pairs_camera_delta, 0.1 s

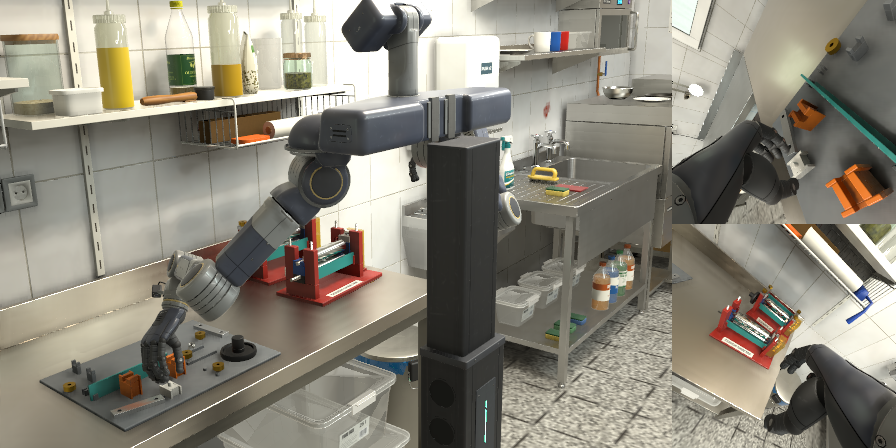R 261 -130 2024, 3 97 26, -76 -15 63, 70, tips 15 4 124, 24 89 126, 6 89 125, -10 41 65, -22 39 59. L -369 327 1567, 29 96 7, 65 -25 72, 38, tips 14 -20 125, 21 -73 125, 4 -73 125, -12 -74 122, -28 -76 109. Base. Camera 768, -3 -97 -26

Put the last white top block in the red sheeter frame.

R: position x=+0 y=+0 z=+0 grip=+1 thumb thumb_x=+0 thumb_y=+0 thumb_z=+0 ring ring_x=+0 ring_y=+0 ring_z=-1 little little_x=+0 little_y=+0 little_z=+0 | L: position x=+1 y=+6 z=+2 grip=+1 thumb thumb_x=+0 thumb_y=+0 thumb_z=+0 index index_x=+0 index_y=-1 index_z=+0 middle middle_x=+0 middle_y=+0 middle_z=+0 ring ring_x=+0 ring_y=+0 ring_z=+0 little little_x=+1 little_y=+0 little_z=+0 | base forward=+0 left=+0 turn_left=+0.0
